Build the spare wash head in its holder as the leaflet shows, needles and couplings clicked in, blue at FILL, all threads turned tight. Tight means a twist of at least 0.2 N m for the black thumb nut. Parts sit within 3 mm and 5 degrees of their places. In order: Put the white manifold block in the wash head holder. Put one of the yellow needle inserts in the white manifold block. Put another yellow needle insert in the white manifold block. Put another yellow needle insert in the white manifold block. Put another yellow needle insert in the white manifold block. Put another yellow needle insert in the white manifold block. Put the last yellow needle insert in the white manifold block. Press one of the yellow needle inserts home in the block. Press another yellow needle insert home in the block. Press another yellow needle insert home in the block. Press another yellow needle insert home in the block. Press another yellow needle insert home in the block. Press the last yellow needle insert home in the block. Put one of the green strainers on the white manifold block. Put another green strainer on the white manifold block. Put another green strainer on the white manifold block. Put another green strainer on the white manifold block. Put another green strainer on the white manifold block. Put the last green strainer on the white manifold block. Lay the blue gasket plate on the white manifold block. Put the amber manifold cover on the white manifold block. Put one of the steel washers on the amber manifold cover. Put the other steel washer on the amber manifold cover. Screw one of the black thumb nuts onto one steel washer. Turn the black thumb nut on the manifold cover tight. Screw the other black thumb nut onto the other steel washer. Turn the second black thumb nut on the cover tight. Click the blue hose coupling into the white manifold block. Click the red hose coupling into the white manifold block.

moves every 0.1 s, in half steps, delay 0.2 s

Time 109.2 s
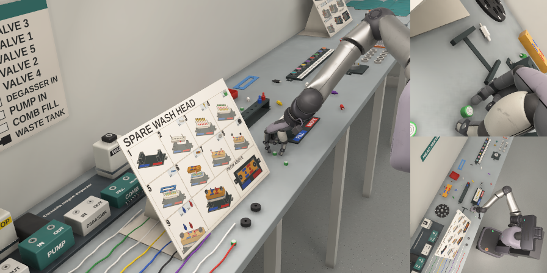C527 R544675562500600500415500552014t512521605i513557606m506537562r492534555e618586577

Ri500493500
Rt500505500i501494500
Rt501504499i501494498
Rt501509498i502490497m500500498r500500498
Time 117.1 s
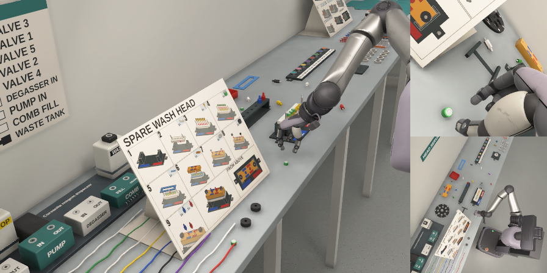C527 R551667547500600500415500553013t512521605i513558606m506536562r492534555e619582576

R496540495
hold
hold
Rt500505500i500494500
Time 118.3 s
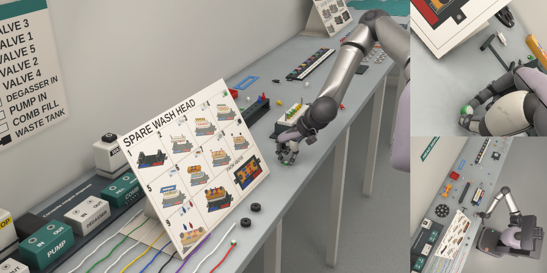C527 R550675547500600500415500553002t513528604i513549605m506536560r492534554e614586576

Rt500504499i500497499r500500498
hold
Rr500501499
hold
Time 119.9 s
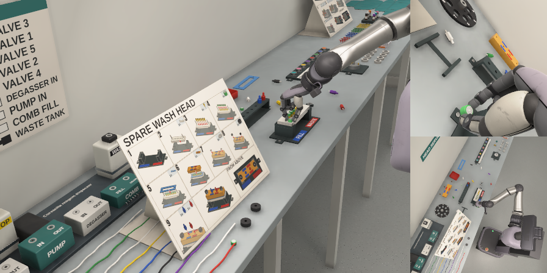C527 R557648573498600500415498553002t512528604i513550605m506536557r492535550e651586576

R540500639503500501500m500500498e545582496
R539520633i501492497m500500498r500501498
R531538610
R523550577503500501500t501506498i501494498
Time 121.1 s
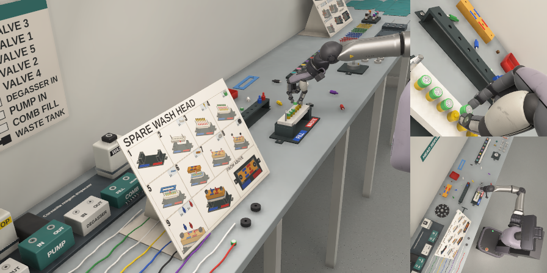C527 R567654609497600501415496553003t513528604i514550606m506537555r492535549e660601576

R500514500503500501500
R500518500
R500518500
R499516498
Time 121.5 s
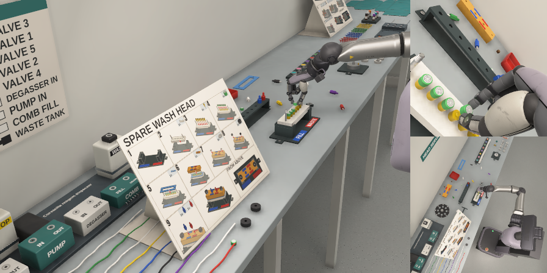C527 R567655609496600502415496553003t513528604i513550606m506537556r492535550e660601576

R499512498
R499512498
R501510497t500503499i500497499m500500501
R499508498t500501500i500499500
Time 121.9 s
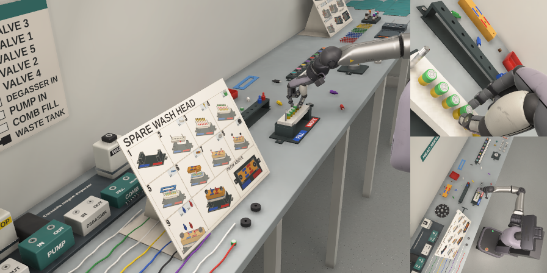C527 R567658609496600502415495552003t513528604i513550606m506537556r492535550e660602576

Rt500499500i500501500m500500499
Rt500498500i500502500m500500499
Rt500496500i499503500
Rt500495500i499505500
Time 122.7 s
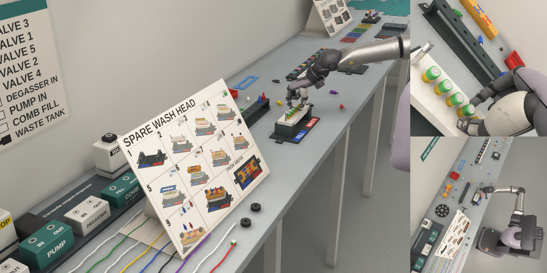C527 R567660609496600502415495553011t513523604i513555606m506537557r492535551e660601576

Rm500500502r500500502
hold
hold
R498476494t500499500i500501499m500500501
R495456487500498500500
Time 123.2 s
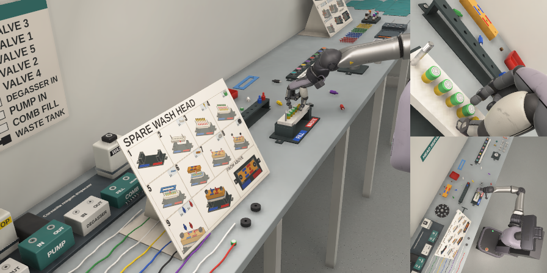C527 R567660609496600502415495553013t513522604i513557606m506538560r492534556e660601576

R484440457500492500500i500501500
R469438422500486500500m500499501
R457446390499482498500
R448458372499480498500
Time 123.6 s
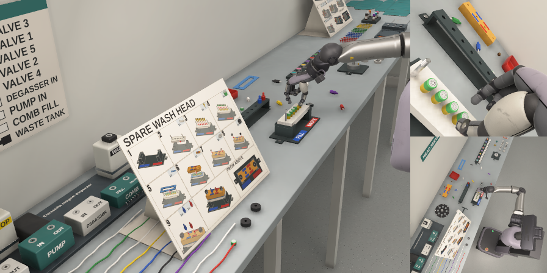C527 R565652604496600502413495550014t513522604i513558605m506538561r492534556e660601576

R445470365499480498500m500499501
R443480361499480498500
R445486358497480499500
R444490357497478499500
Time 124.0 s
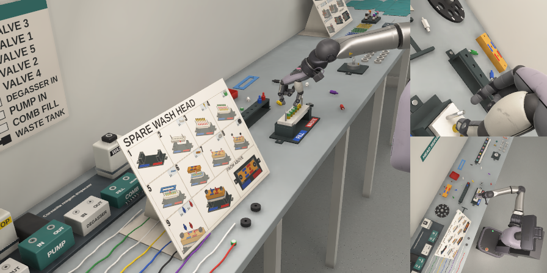C527 R556646583497600502408496540013t513522604i513558605m506536562r492534556e653591577

R444494357497478499500
R444496357500478500500e399440487
R444500357500478500500e393448483
R444502357497478499500e386454475
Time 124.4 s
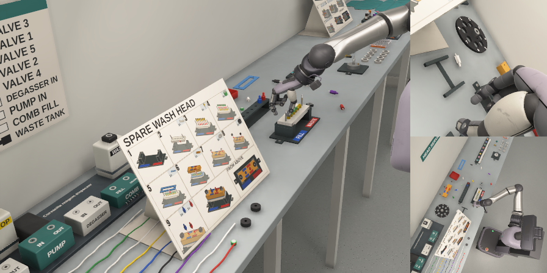C527 R547645560497600501404497529013t513522604i513558605m506536563r492534556e639578576

R444504357497478499500e381460468
R444506357497478499500e378468459
R444506357500478500500e378476450
R444508357500480500500e380482443
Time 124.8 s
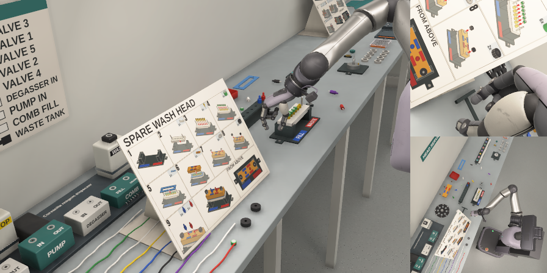C527 R538646538498600501401498517013t513522604i513558605m506536563r492534556e619571571

R444510357500480500500e382490436
R444512357497480499500
R445516358497478499500
R445518358499478498500
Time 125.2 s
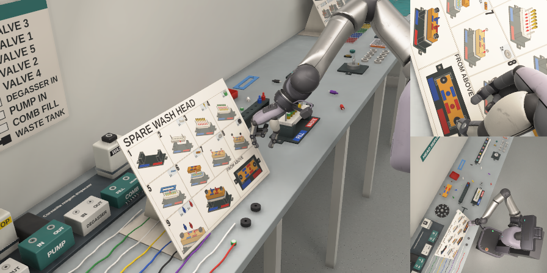C527 R528647515499600501400499506013t513522604i513558605m506536563r492534556e600569561

R445522358500478500500
R445524358500480500500e409530410
R447530360498480501500
R449534363498480501500
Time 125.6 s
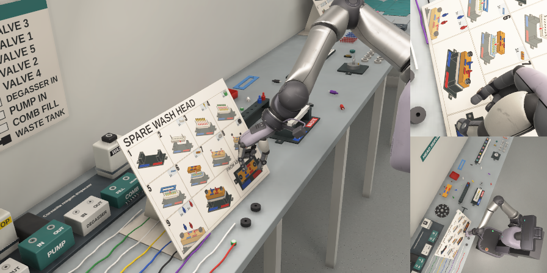C527 R519651492500600500400500494013t513522604i513558605m506536563r492534556e583571547

R451544369500480500500
R452552379500480500500
R465556406500484500500
R476554436500488500500
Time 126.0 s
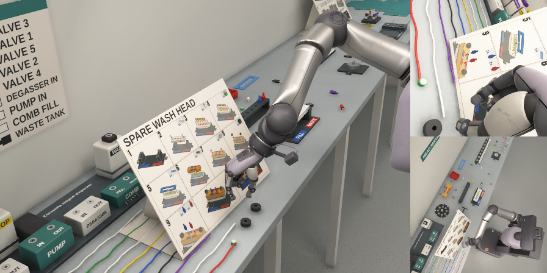C527 R510657471500600500402500482013t513522604i513558605m506536563r492534556e571579531

R488538468
R495520487
hold
hold
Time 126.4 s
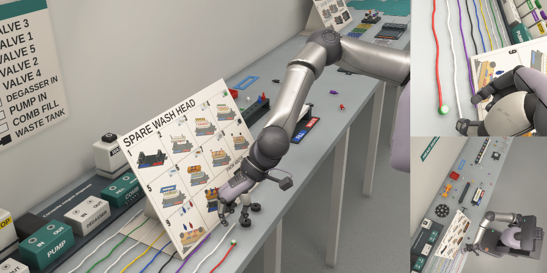C527 R507665463501600500403501477013t513522604i513558605m506536563r492534556e567585524

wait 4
R501500502
hold
hold
hold
R501522491
R500544483e488542492
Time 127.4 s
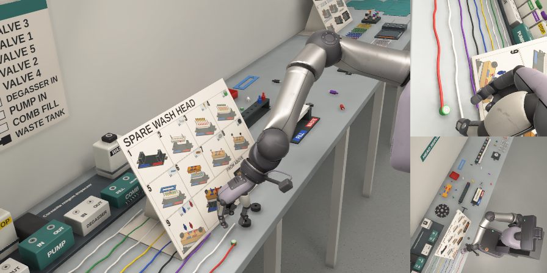C527 R507665463500600500403500477013t513522604i513558605m506536563r492534556e567585524

R499558481e485562495
R500558487e487562499
R500540494e493538498
hold
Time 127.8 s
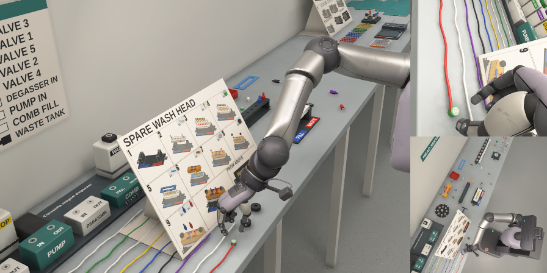C527 R506671461500600500403500477013t513522604i513558605m506536563r492534556e565593523

hold
Rt500503500i500496500
Rt500504500i500495500
Rt500504500i500495500
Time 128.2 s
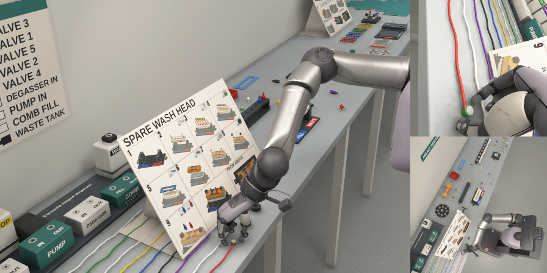C527 R506675461500600500403500477013t513522604i513558605m506536563r492534556e564595523

Rt500504500i500494500
Rt500503500i500495500
Rt500503500
Ri501495499
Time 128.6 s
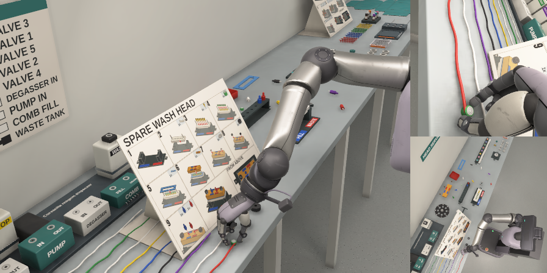C527 R506675461500600500403500477007t513526604i513553606m506536563r492534556e564595523

Rt500506498i501491497m500500498r500500498
Rt501508498i502490497m500500497
Rt501509497r500500497
Rm500500497
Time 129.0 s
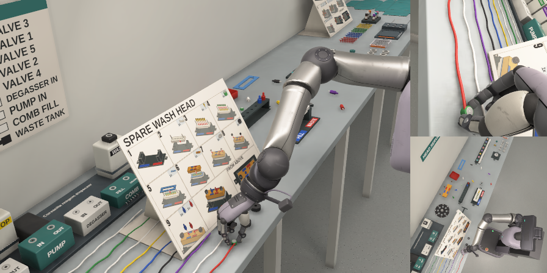C527 R506675461500600500403500477003t513527604i513549605m506536562r492534555e564595523

Rm500500497r500500498
Rr500500498
Rt501508498m500500497r500500498
hold
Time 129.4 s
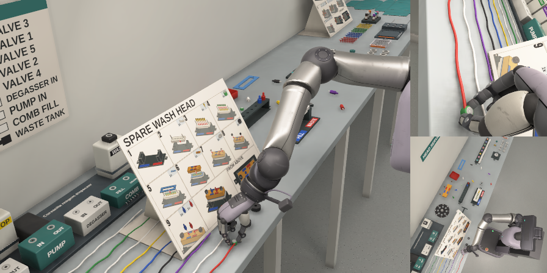C527 R507675461500600500403500477002t513528604i514549606m506536558r492534552e564595523

R502488499m500500497r500500498
R503466503
R510440522500504500500
R522424552498510501500m500501499r500501498
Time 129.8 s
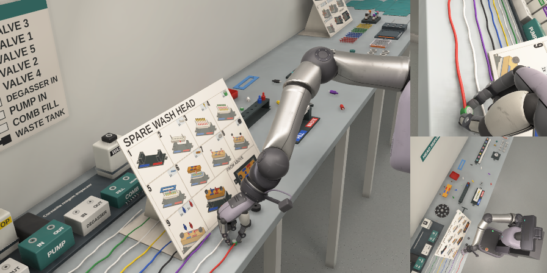C527 R507675461500600500403500477002t513528604i514549606m506536555r492534550e565594523

R533420582498514501500
R544426605501518502500
R551438618501518502500e561440599
R553448623500518500500m500501499r499501499e569452602
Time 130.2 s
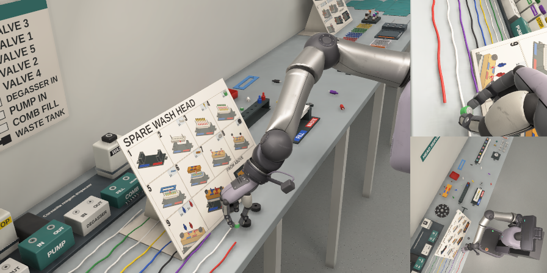C527 R509665467500600500402500481003t513528604i514549606m506537554r492535548e568586530

R554456627500518500500e577462601
R556462631500520500500e583468595
R556468631502520499500e590474592
R556472631502520499500e600476589
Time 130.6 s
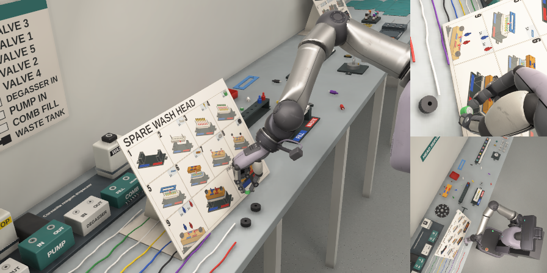C527 R518655490499600499400499493003t513528604i514549606m506538553r491536547e582576550

R556474631500520500500
R556478631500520500500
R556480633500520500500
R556482633502518499500t502509497
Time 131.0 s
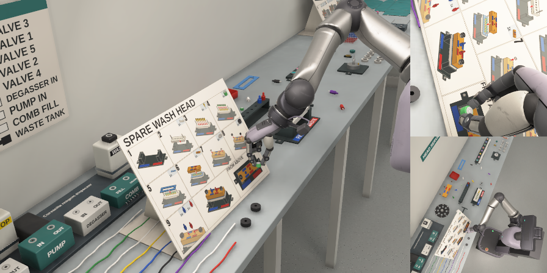C527 R527650511498600500400498504003t513528604i514549606m506538553r491536547e599573564

R556484633502518499500e624516556
R556486631502518499500e625526549
R556488631500520500500e624536541
R556490631500520500500e623540531
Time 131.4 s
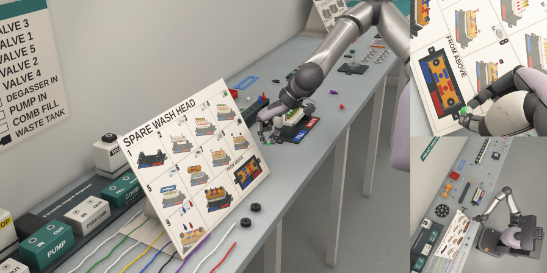C527 R537647533498600500401498515003t514528604i514549606m506538553r491536547e619575573

R554490631500520500500e617548522
R554492633502520499500
R554496633502520499500
R554498633502520499500
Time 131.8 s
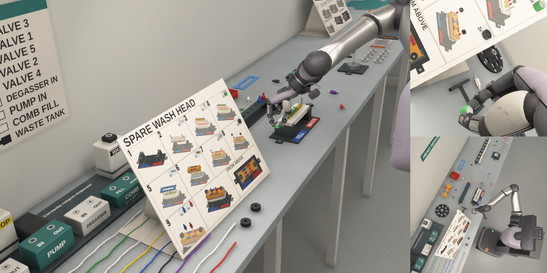C527 R545646553498600500403498524003t514528604i514549606m506538553r491536547e634580577

R556500631500518500500
R556504633502518499500
R554508633503520501500
R554512633503520501500
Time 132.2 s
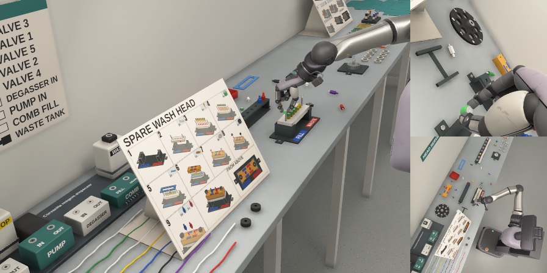C527 R555645577498600500407498536003t514528604i514549606m506538553r491536547e654593577

R553518630500520500500
R552524626500518500500
R545534607502516499500
R534540579502514499500
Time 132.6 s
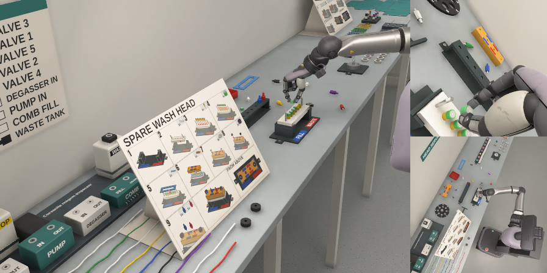C527 R564647599497600501411497546003t514528604i514549606m506538553r491536547e660601576

R521536550
R511522524
R504510509
hold
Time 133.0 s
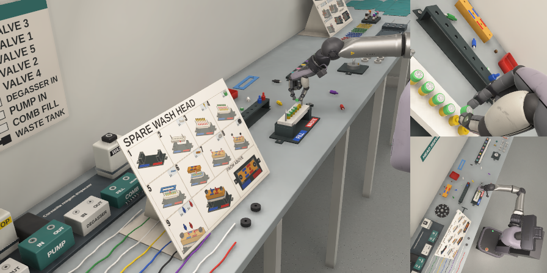C527 R570653612497600501415497552003t514528604i514549606m506538553r491536547e661603575

hold
hold
hold
hold
R499498496
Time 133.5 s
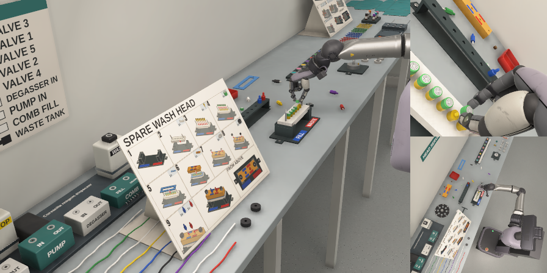C527 R570654613497600502415497552003t514528604i514549606m506538553r491536547e661603575

R498498494
hold
hold
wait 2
R500506500501500502500
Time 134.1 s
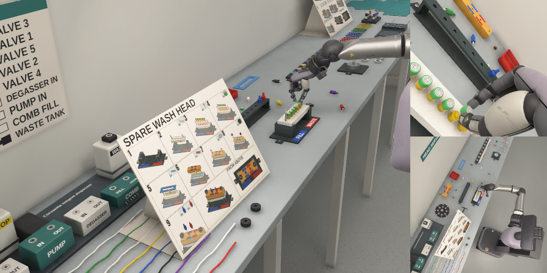C527 R570654612497600502415497552003t514528604i514549606m506538553r491536547e661603575

R500512500501500504500
R500516500
R500516500
R499514498
R499514498
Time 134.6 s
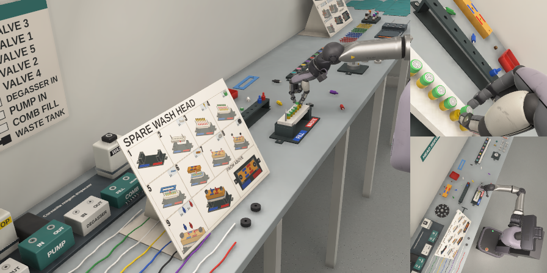C527 R570657613496600502415495552003t514528604i514549606m506538553r491536547e662604575

R499512498
R499512498t501506499i500493498
Rt500502499i500498499
Rt500499500i500501500
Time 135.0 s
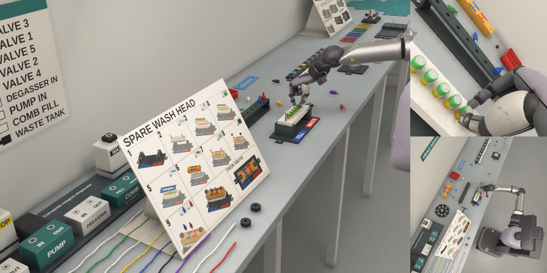C527 R570659613496600502415495552003t514528604i514549606m506538553r491536547e661604575

Rt500498500i500502500
Rt500497500i500503500
Rt500496500i500504500
Rt500495500i500506500m500498503r500499504
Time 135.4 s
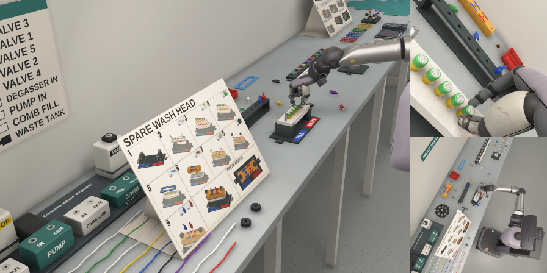C527 R570660613496600502415495552006t514526604i513551606m506538553r491536547e661604575

Rt499498500m500497505
Rt499499500m500499507r500499504
Ri499501500r501499504
Rm499501505r501499504
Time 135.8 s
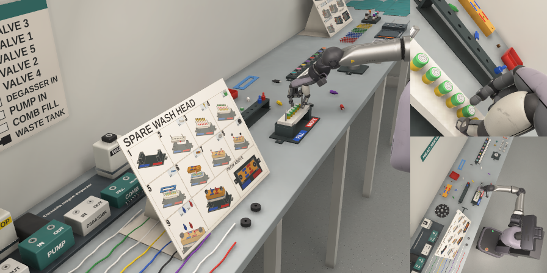C527 R570660613496600502415495552011t513522604i513557606m506536557r491535551e661604575

Rm499500502r500499504
Rm500500502
Rm500500501r500500501
hold
hold
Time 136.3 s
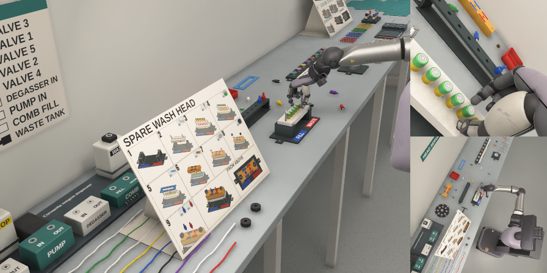C527 R570660613496600502415495552012t513522604i513557606m505536562r492534555e661604575

R499478496500504500500t500499501
R495456487501508497500
R486438458503520497500t500499500
R474434426504532494500
R464438398505542492500
R459448385507548491500
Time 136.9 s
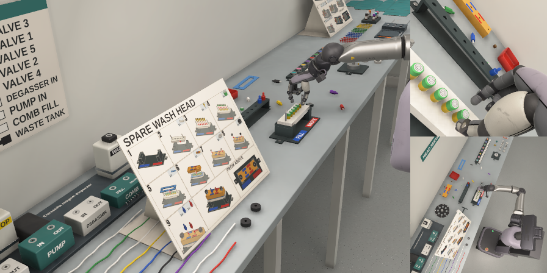C527 R569653609497600503418496557013t512521605i513557606m505536562r492534555e661603576

R456456378507550491500e407398509
R455466374505550492500e385390501
R454470372505550490500e365392489
R456474371505550490500
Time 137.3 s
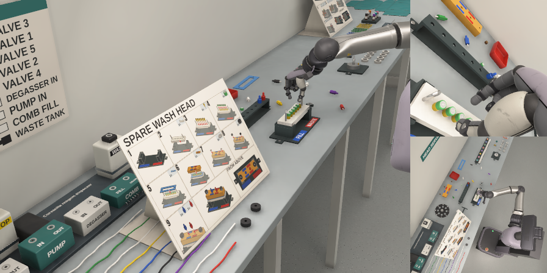C527 R562645592504600507436497577013t512521604i513557606m505536562r492534555e648587577

R456480371502550489500
R458484377502548489500
R463492396501540491500
R472498419500532494500
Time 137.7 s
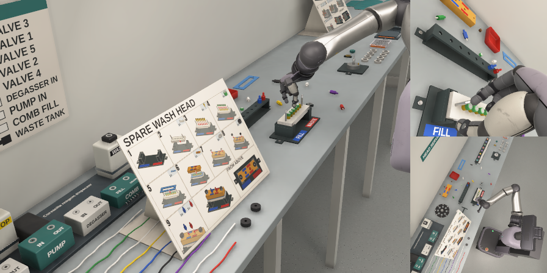C527 R556641574511599507456499590013t512521604i513557606m505536562r492534555e630575574

R483502449
R492500473499510498500
hold
hold
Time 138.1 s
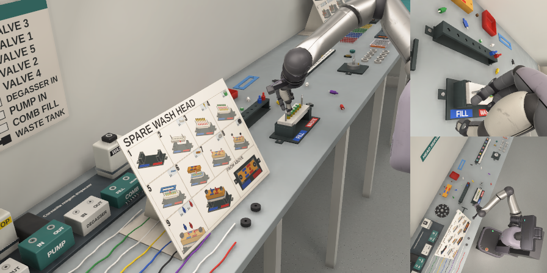C527 R551640559517599504475500597013t512521604i513557606m505536562r492534555e612568567

hold
hold
B502496500
B505488500
R501500502 B508479499
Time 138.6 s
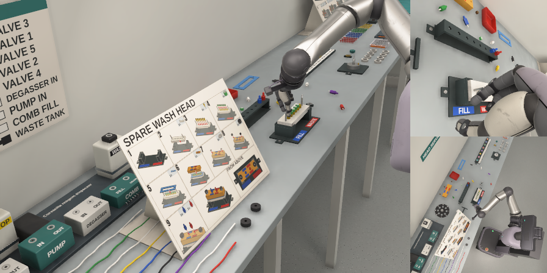C527 R551640558517598504476500597013t512521604i513557606m505536562r492534555e611568567

B511470499
B514463499
B517456499
B519451499
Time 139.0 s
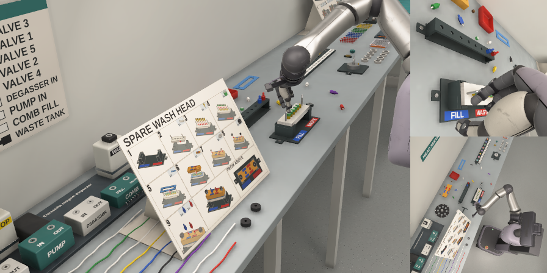C527 R552640567517598504476500597013t512521604i513557606m505536562r492534555e613568575

B521446499
B523441499
B524438499
B525436499
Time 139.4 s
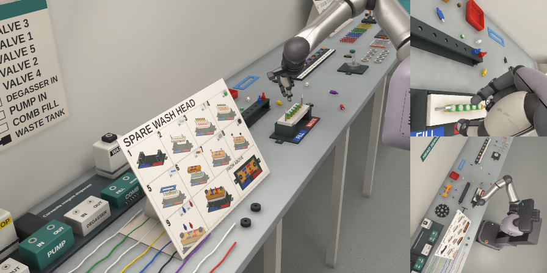C527 R557640590517598504477500597013t512521604i513557606m505536562r492534555e617568598

B525436499
B525437498
B524438498
B523441499
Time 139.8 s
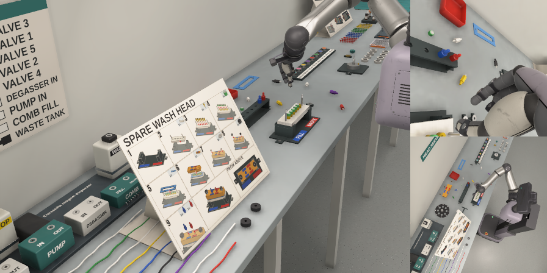C527 R563640624517598504477500597013t512521604i513557606m505536562r492534555e624568635

B521445499
B519450499
B517456499
B515462499
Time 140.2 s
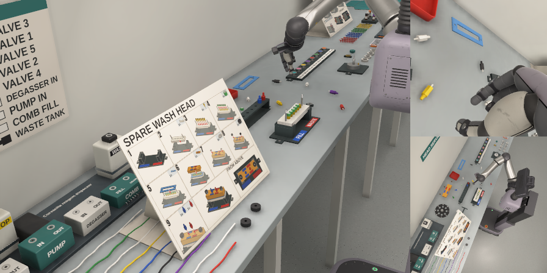C527 R568641648517598504477500597013t512521604i513557606m505536562r492534555e628568655

B512470499
B508478500
B505486500
hold
